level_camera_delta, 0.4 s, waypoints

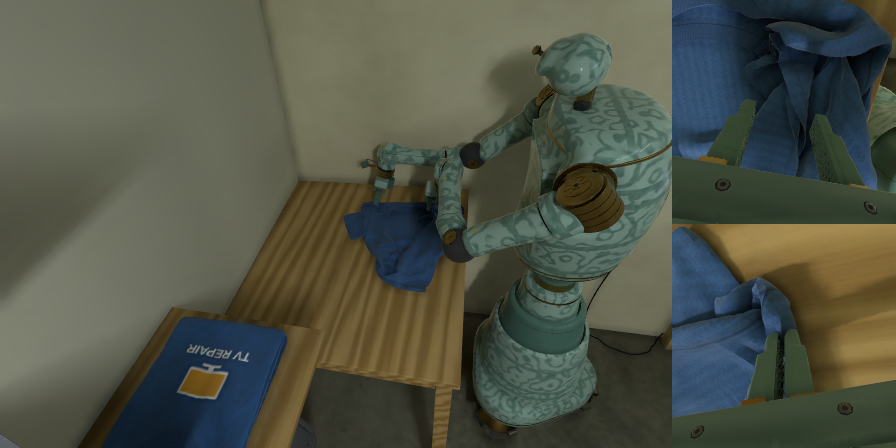R 37 1009 1308, -29 95 -6, 22 13 97, 4. L 243 941 1143, -7 95 31, 95 16 -25, 49. Base. Camera 1042, -8 64 76, 99 12 0

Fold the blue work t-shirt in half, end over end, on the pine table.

R500500500500500500496 L500512504500475491500 B500500500
